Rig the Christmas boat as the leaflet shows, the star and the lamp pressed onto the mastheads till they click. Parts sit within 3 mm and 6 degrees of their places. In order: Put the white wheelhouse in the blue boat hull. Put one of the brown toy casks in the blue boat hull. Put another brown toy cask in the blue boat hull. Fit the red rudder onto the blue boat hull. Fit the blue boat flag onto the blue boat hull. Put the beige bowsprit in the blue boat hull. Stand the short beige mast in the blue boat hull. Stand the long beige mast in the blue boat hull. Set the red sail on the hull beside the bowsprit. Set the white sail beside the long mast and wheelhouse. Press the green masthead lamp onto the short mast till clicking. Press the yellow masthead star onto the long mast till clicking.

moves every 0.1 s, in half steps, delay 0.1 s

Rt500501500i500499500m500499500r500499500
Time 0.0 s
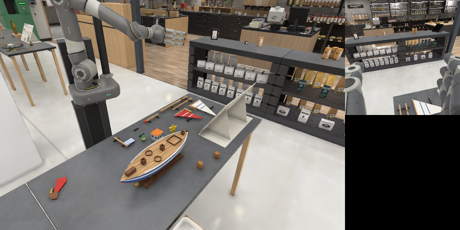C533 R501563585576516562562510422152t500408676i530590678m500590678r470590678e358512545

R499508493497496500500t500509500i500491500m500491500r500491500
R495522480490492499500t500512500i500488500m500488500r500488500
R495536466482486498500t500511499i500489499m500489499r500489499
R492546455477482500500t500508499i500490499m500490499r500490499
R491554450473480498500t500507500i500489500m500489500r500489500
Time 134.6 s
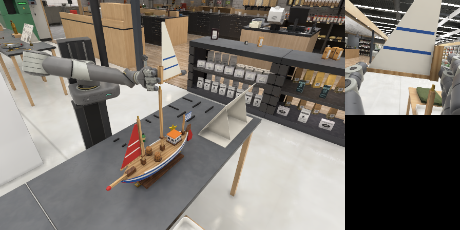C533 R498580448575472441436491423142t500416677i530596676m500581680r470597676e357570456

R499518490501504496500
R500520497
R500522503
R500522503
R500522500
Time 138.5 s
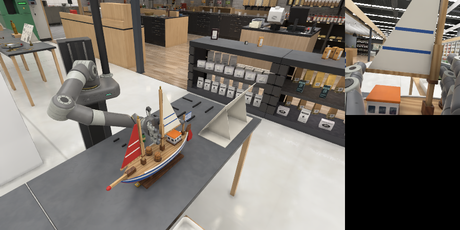C533 R498648447573471438434494425149t500413677i530596675m500584679r470596676e372620449

R473496521e484496498
R466494528
R466494528
R473496524i500504498r500504498
R480496517t500499500i500512494m500501500r500513493
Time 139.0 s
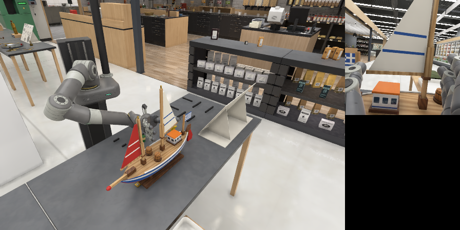C533 R492646453573472438434494425148t500413677i530596675m500584679r470596676e367620448

R489498508t500498499i500519489m500502499r500517490
Ri500516490m500502499r500516490
Ri500516489m500502499r500515489
Ri500512491r500512491
Rt500499500r500509493
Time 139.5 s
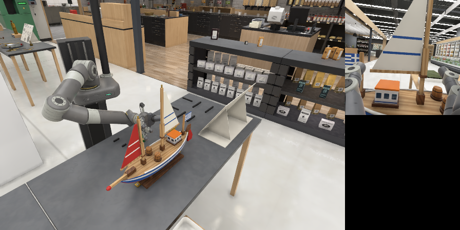C533 R489646455573471438434494425151t500411676i530615664m500586678r470615665e365621448

R500492500i500505496
R500480500e503478500
R500466500e503462500
R499456501r500501499e500456500
R500450500e497454500
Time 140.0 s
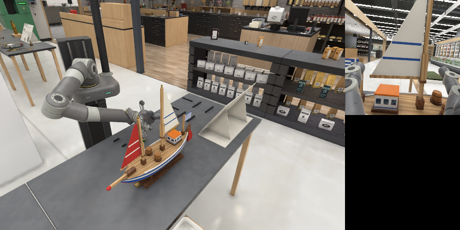C533 R489641455573471438434494425152t500410676i530625657m500587678r470623658e366616448

R500450500r500502498e500454500
R500458500e500458500
R500462500e500462500
R500464500e500464500
R500464500e500464500
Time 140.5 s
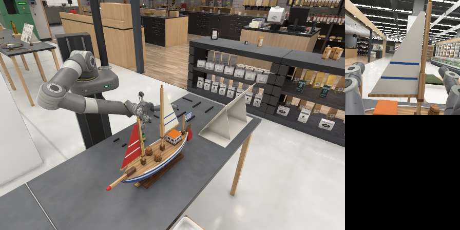C533 R489629455573471438434494425152t500410676i530625657m500587678r470623659e365604448

R500464500e500464500
R500464500e500464500
R500464500e500464500
R499464501e500464500
R499464501e500464500
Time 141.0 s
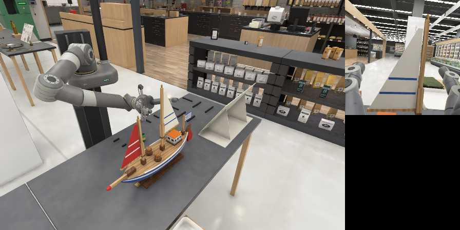C533 R489618455573471438434494425152t500410676i530625657m500587678r470623659e365594448

R500470500e501468501
R500482500e501480501
R500496500e500492500
Re503498500
hold
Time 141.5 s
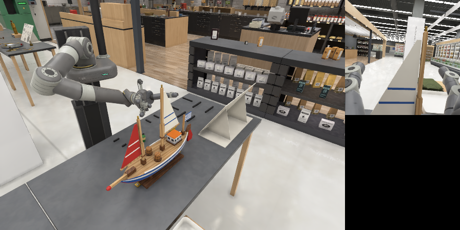C533 R489613455573471438434494425152t500410676i530625657m500587678r470623659e365587448

hold
hold
R496504501494496506500t500508500m500493500r500502498
R493512504487492510500t500512500m500488500
R490518507483488514500t500511500m500488500
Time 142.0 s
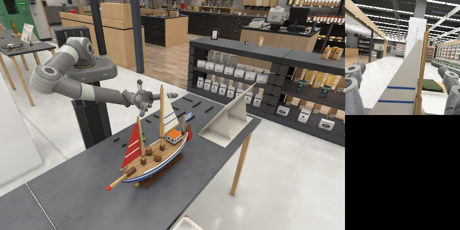C533 R488613456575471441436490424146t500414676i530625657m500583678r470623659e365585448

R489522508479486518500t500509499m500489499
R486522508476484521500t500507500m500489500
R486524508476484521500t500506500m500489500
R486524508476484521500t500506500m500488500
R486524508476484521500t500507499m500488500
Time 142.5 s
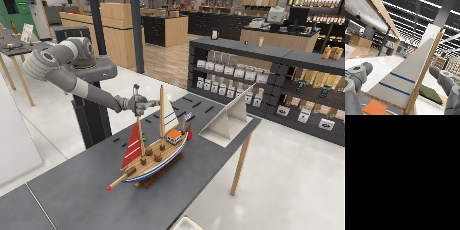C533 R485620458587475458451462421115t500427676i530625657m500565678r470622659e366569448

R486524508477482522500t500508499m500488500
R486522508477482522500t500508499m500488500
R486522508476484521500t500509500m500488500e528438514
R489522508476484521500t500509500m500488500
R489522508476484521500t500510500m500488500
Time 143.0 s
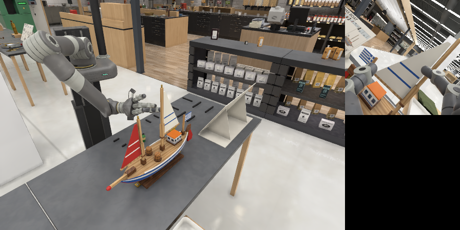C533 R481627461596486478474436427087t500437676i530625657m500547678r470622659e372552451

R487522507476484521500t500510500m500488500
R486522508476484521500t500510500m500489500
R487522510476484521500t500511500m500495500
R490522510476484521500t500512500m500496500
R490522510476484521500t500512500
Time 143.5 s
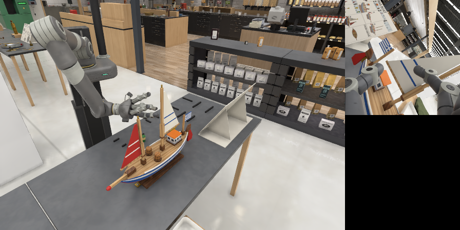C533 R477634464600502495499418443059t500451676i530625657m500533678r470622659e379539456

R487522510476482521500t500512500
R487522510476482524500t500501500m500498500
R487522510476484524500t500506499i500497503m500488497r500501499e542458534
R489522511476484521500t500503500i500500501m500499500r500503497e542464534
R490522510476484521500t500505500m500502500
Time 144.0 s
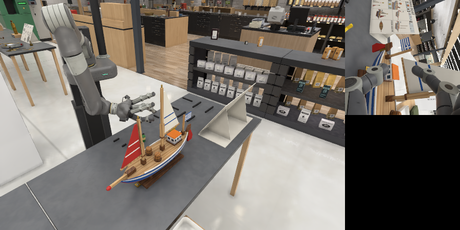C533 R474640467597523507524409466042t500461676i530624657m500526677r470621660e389528463

R490522510476484521500t500504500i500501499
R489522511476484521500r500505496
R489522511476484524500t500502500
R489524511476484524500i500502498r500503497
R489522511476484521500
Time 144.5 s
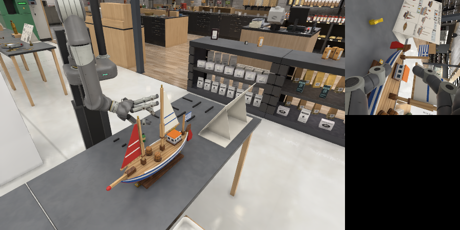C533 R471647470589544514545411493042t500466676i530623659m500531678r470625657e399520472

R490522510476484521500
R490522513474484522500
R490522513474484522500
R490522513476484524500
R489522511477486522500
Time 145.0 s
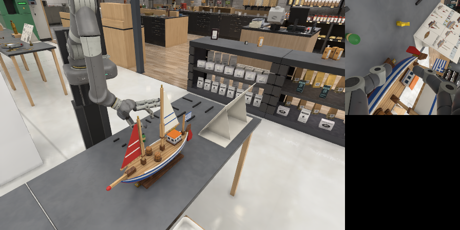C533 R467654474575564514561424522041t500466676i530623659m500531678r470625657e407514483

R490522513476486521500
R490524513474484522500
R490524513474484522500e541488550
R490524513474484522500e541492553
R490524513474484522500e538494553
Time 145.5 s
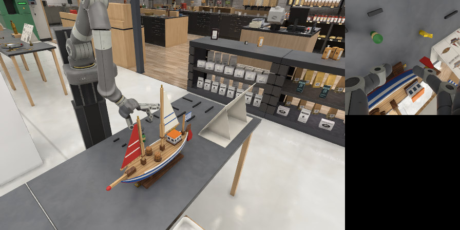C533 R464661477559580507569446548041t500466676i530623659m500531678r470625657e417510495

R489524514476486521500e539498554
R490522515476486521500
R491524514474484522500
R490524513474484522500
R490524513476486521500
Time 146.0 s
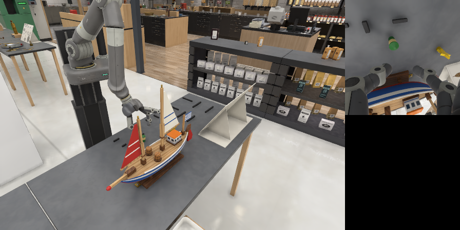C533 R461668480541591494567474569041t500466676i530623659m500531678r470625657e428510510

R490522513479488518500
R493516510483490514500
R496510507487494510500
hold
R499502501
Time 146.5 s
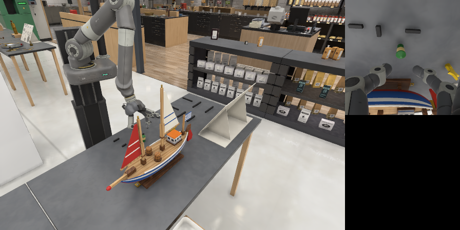C533 R458673482530594483563494578041t500466676i530623659m500531678r470625657e438514526

hold
hold
R500518500500498500500
R500536500
R500544497
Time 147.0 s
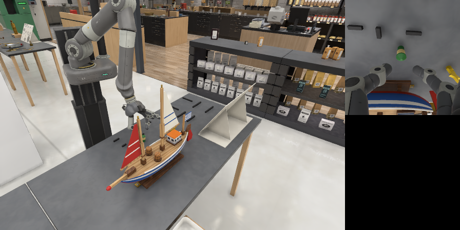C533 R458676482530594483562494578041t500466676i530623659m500531678r470625657e440516527

R499542499
R497536500
R499528501
R500524500499500501500
R500520500
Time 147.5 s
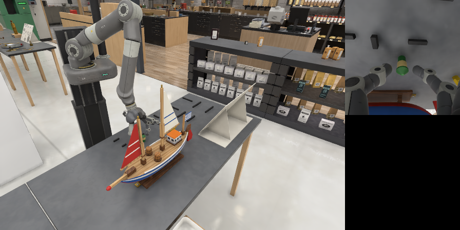C533 R458686482530594483562494578041t500466676i530623659m500531678r470625657e447527525

R500512500
hold
hold
Rt500504500i500502498m500497500
Rm500496500
Rt500504500
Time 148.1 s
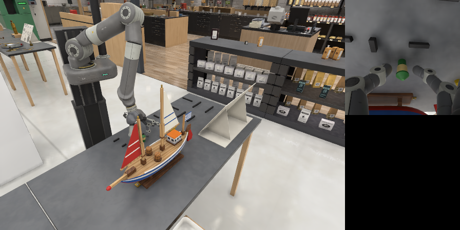C533 R458688482530594483562495578041t500467676i530623659m500531678r470625657e449530526

Rt500504500m500496500
Rt500504500m500496500
Rt500504500m500496500
Rt500504500m500496500
Rt500504500m500496500
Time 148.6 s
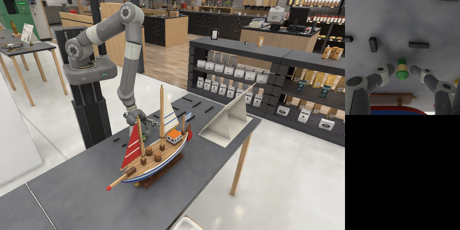C533 R458688482529594483562495578029t500473676i530622659m500525678r470625657e449530526

Rt500504500m500496500
Rt500504500m500496500
Rt500504500m500496500
Rt500499500m500499500
Rt500503499i500502498m500494498r500498502
Rt500507497i500498502m500488495r500493506
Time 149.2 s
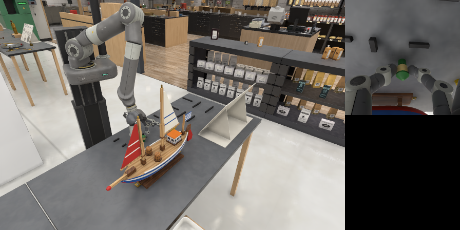C533 R458688482529594483562495578019t500478676i530622659m500520678r470625657e449530526

Rt500511496i500494505m500483493
Rt500511496i500492507m500485494r500492506
Ri500491506r500492506
Ri500493505r500492506
Ri500493504r500492505
